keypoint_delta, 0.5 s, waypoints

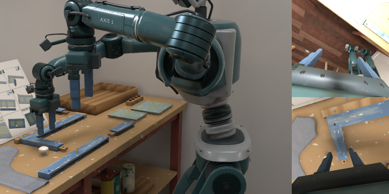R -350 513 1453, 0 100 0, 45 0 89, 52. L -153 279 1025, 0 100 0, 12 0 99, 110. Base. Camera 583, 0 26 97, 100 -1 0

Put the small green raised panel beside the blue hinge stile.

R541496557483500464519500536 B500500500
